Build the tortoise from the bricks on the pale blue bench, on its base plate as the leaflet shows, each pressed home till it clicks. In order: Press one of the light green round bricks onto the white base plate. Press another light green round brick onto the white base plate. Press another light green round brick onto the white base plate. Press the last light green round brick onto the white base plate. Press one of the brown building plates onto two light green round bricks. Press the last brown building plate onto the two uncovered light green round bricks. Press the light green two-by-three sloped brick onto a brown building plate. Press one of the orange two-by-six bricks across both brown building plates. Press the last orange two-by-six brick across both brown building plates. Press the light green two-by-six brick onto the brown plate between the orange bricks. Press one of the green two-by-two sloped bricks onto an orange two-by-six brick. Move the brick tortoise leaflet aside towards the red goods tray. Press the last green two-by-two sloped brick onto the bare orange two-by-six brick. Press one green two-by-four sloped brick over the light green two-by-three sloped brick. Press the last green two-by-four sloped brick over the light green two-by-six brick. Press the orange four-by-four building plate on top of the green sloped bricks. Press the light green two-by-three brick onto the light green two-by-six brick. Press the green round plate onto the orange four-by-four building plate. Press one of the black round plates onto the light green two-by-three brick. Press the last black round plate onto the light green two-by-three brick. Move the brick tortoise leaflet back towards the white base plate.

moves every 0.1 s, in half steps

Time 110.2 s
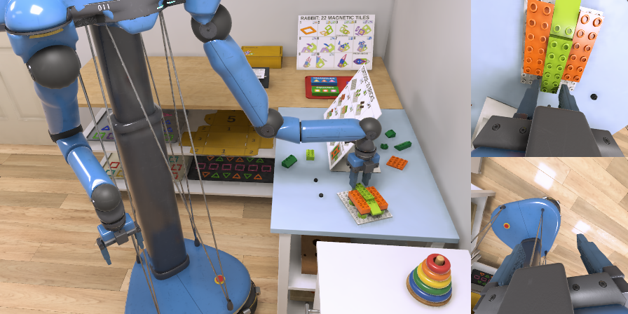C538 R407742442500600500417500444094e361669506 L601740508499600500403499476037e522677517

hold
L500498500
L500488500
L500478497
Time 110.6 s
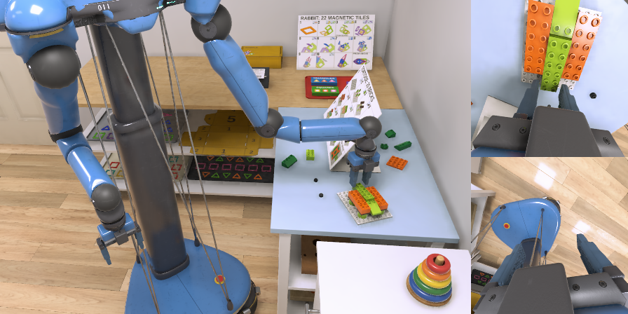C538 R407742442500600500417500444094e361669506 L601738509499600500403499476037e522677517

L501478493
L504484484
L507490469
L511498456500500500472
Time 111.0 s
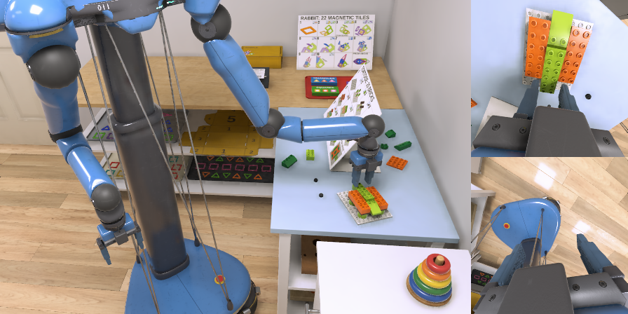C538 R407742442500600500417500444094e361669506 L602735503499600500403499476037e523677516

L510500463
L506502479
L503502491
hold
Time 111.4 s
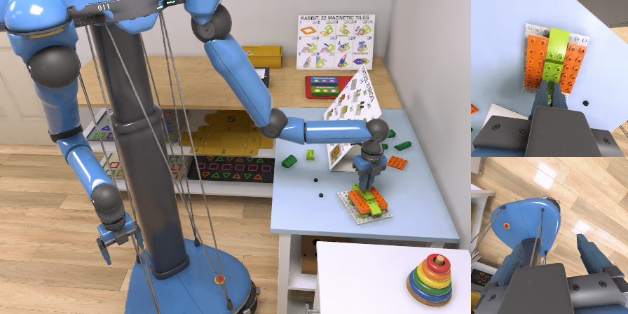C538 R407742442500600500417500444094e361669506 L604736499499600500403499476010e525676514

hold
hold
L500508500
L500516500
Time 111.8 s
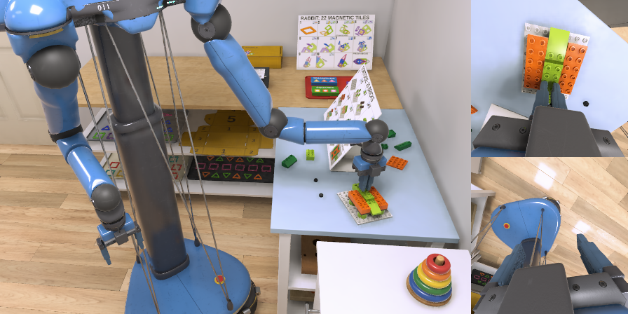C538 R407742442500600500417500444094e361669506 L603737499499600500403499476009e525676514

L500516500
L500514500
L497520500
L497530503501500501500
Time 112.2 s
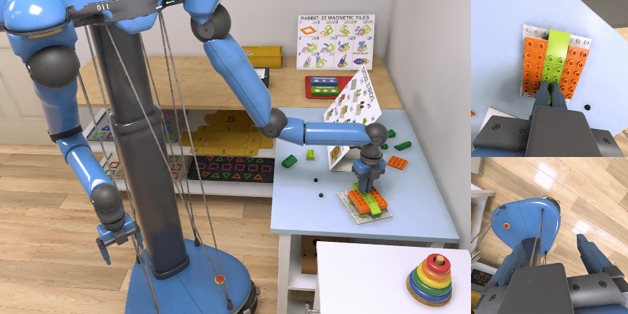C538 R407742442500600500417500444094e362669506 L603739499500600500403500476009e525675514

L497526503
L497528503
hold
hold
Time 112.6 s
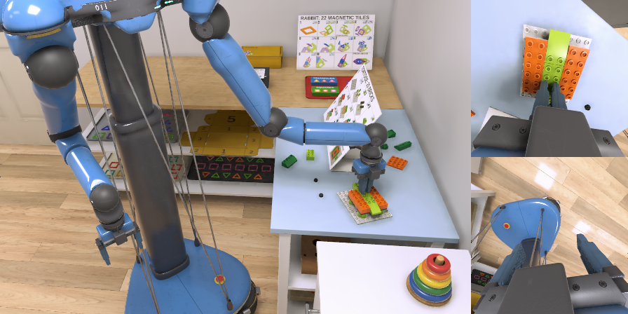C538 R406742442501600500417500444094e361669506 L603739499500600500403500476009e526675514

L497514503
L496500504500500500500
L489484515500496500500
L480470530501490501540
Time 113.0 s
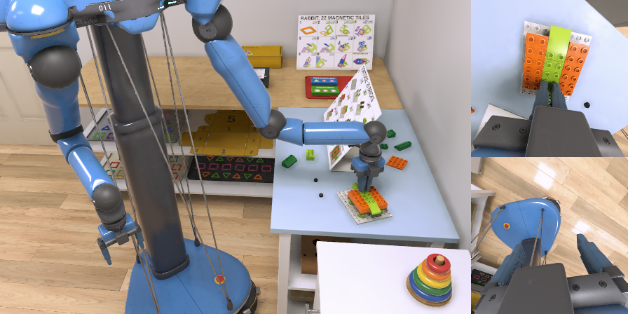C538 R408742442500600500417500444094e362669506 L602737501500600500404500474009e524676514

L461474557501480501540
L446490576503472500540
L441504584504468501540
L442508586503466503535
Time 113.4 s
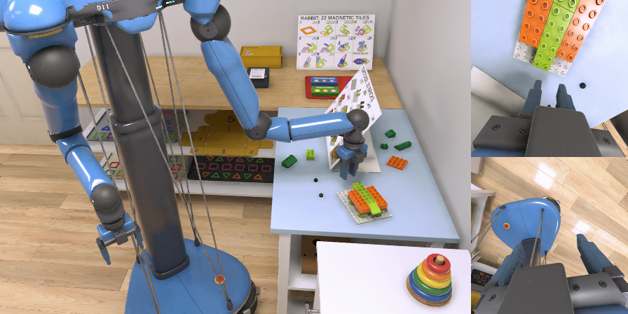C538 R407742442500600500417500444094e361669506 L591735518499600502411500454036e514681520

L442508586503466503500
L442508586503468503500
L440508586504468504500
L441508587504468504500
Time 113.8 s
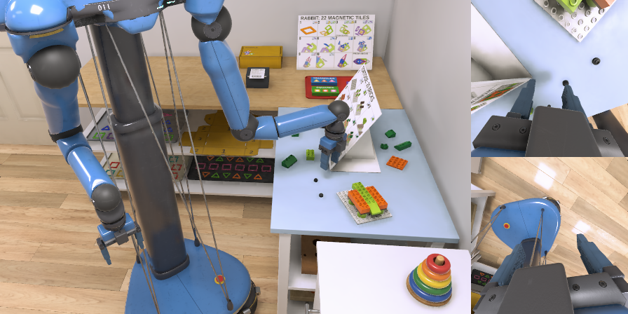C538 R407742442500600500417500444094e362669506 L580737534497600503424499435049e502684524

L445506588503468503500
L451506591503466503500
L460508594503466503500
L465508596504468504500
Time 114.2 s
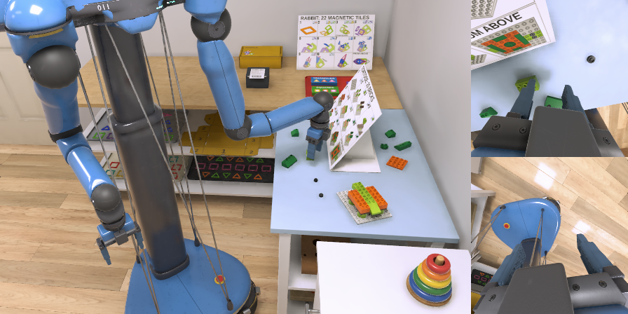C538 R407742442500600500417500444094e362669506 L568739557494600503445499416049e497685527

L471506599504468504500
L478504600503468503500
L480504601502468504500
L480504601502468504500
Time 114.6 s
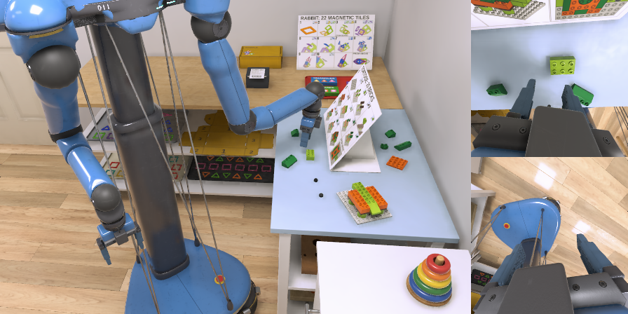C538 R407742442500600500417500444094e362669506 L564740576491600503464499407049e501684533

L481504603503468503500
L481504600503468503500
L481504594502468504500
L484504588502470504500
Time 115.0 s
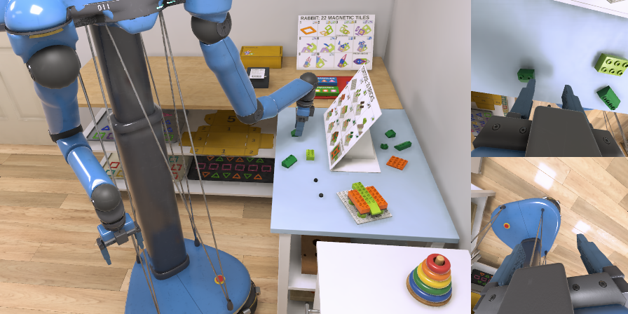C538 R407742442500600500417500444094e362669506 L559741600487599500491499400049e507680544

L486502574501476501500
L489500556501484501500
L494500530501490501500
hold
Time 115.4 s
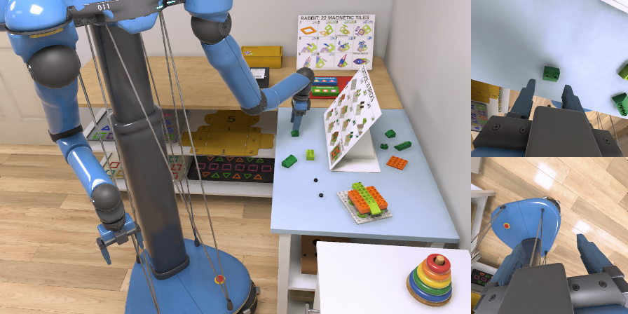C538 R407742442500600500417500444094e362669506 L557741611486599499503500400049e511676552

hold
hold
hold
hold
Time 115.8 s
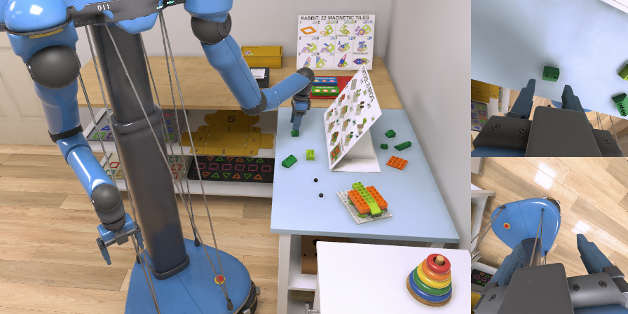C538 R407742442500600500417500444094e361669506 L557741610486599500502500400049e511677552

L501526499
L500550497
L500548497
L500532500
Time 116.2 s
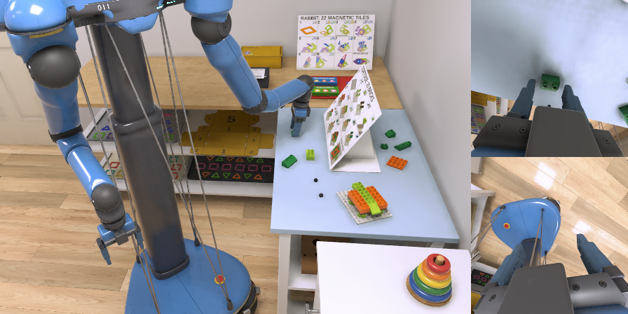C538 R407742442500600500417500444094e361669506 L557750610486599500502500400049e512676553

L500516500
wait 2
L500498500500500500460
L500500500500500500460
L500500500500500500460
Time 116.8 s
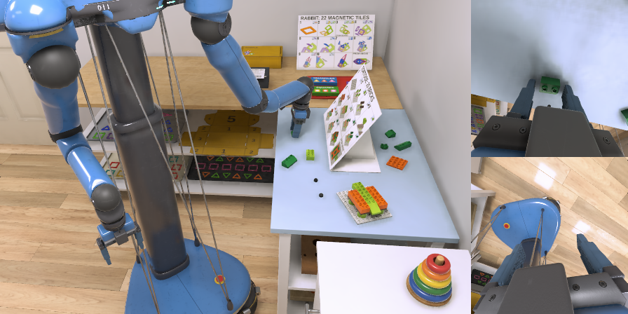C538 R407742442500600500417500444094e361669506 L557751610486599500502500400049e512676553

hold
hold
L500498500500500500463
hold
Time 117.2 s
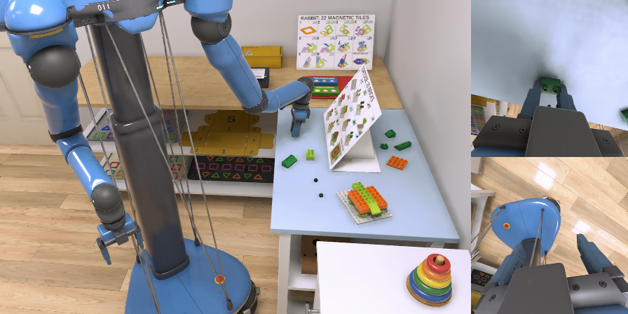C538 R407742442500600500417500444094e361669506 L557751610486599500502500400030e512676553

hold
L500496500
L500472497
L504450487
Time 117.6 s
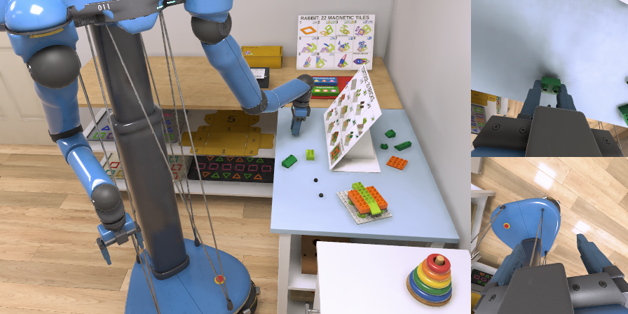C538 R407742442500600500417500444094e361669506 L557749610486599500502500400030e511676553

L514450456500498500500
L524462424499496501500
L531476408499496501500
L533486403500494500500
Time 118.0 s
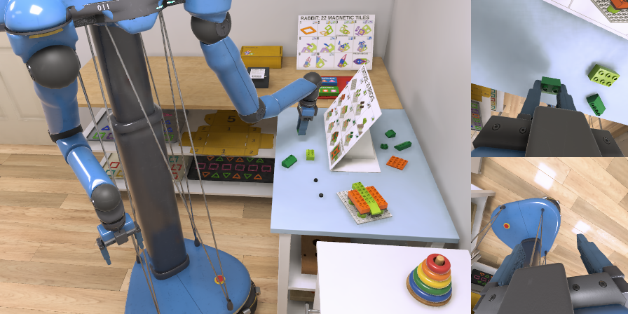C538 R407742442500600500417500444094e361669506 L563740593486599500505501400030e509680545

L534492401499494499500
L533492403497496500500
L530492403499496501500
L532490404500494500500
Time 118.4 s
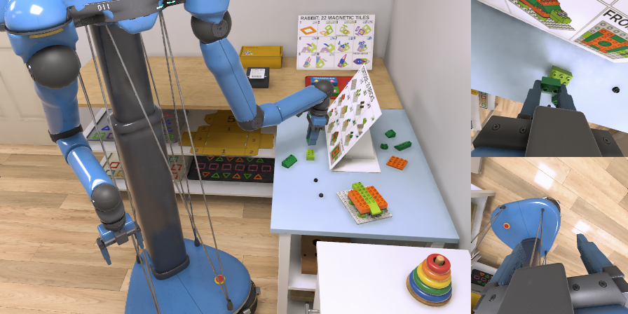C538 R407742442500600500417500444094e361669506 L570738572486599499509501400030e508682536

L532490401499494499500
L533490403499494499500
L533492403
L533490403499496499500
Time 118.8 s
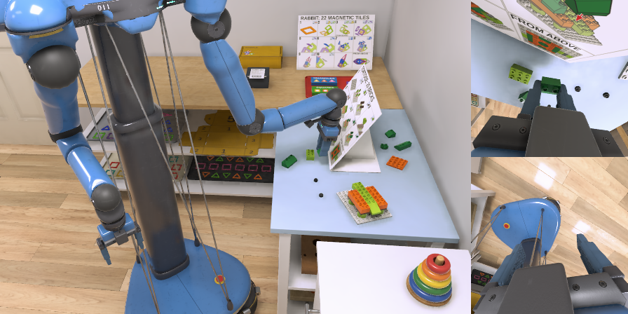C538 R407742442500600500417500444094e361669506 L577736550486599499513501401030e508683530

L533490403499494499500
L533490403499494501500
L532490404499494501500
L533490405499494499500
